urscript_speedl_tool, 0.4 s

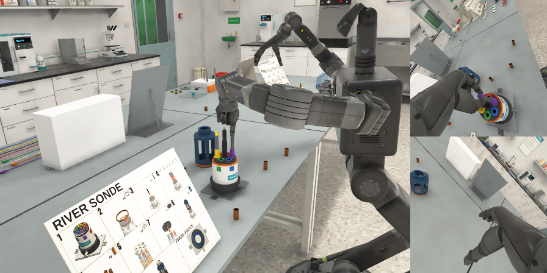R 301 240 1658, 0 100 0, -96 0 28, 96, tips 15 -12 123, 21 106 124, 4 106 125, -13 107 122, -28 104 102. L 83 405 1134, 0 100 0, -2 0 -100, 0, tips 15 -35 124, 18 -56 126, 7 -45 63, -10 -43 56, -22 -42 51. Base. Camera 626, -1 34 94, 100 3 0

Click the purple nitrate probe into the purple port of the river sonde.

speedl(in_tool([0.001, 0.002, 0.001, 0.00, 0.00, 0.00]), a=5) # right
rq_move(0) # right
set_thumb([0.000, 0.000, 0.000]) # right
set_index([0.000, 0.000, 0.000]) # right
set_middle([0.000, 0.000, 0.000]) # right
set_ring([0.000, 0.000, 0.000]) # right
set_little([0.000, 0.000, 0.000]) # right
speedl(in_tool([-0.002, -0.001, -0.013, 0.00, 0.00, 0.00]), a=5) # left
rq_move(255) # left
set_thumb([-0.007, 0.061, 0.023]) # left
set_index([-0.006, -0.059, 0.028]) # left
set_middle([0.000, 0.000, 0.000]) # left
set_ring([0.000, 0.000, 0.000]) # left
set_little([0.000, 0.000, 0.000]) # left
set_base([0.000, 0.000, 0.000])
